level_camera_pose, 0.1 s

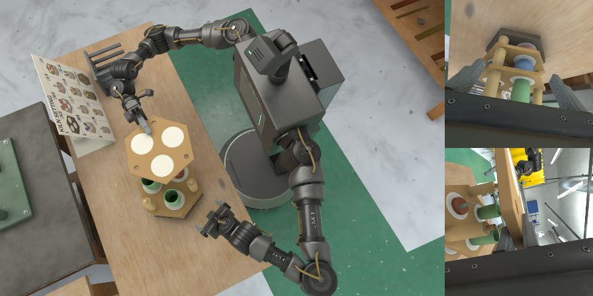R -294 1157 467, 54 3 -84, 2 -100 -2, 12. L -77 1291 179, -45 82 36, -62 0 -78, 110. Base. Camera 1495, -2 94 33, 100 2 0
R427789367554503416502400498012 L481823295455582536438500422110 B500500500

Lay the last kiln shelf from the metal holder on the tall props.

R426786352566500425500400500000
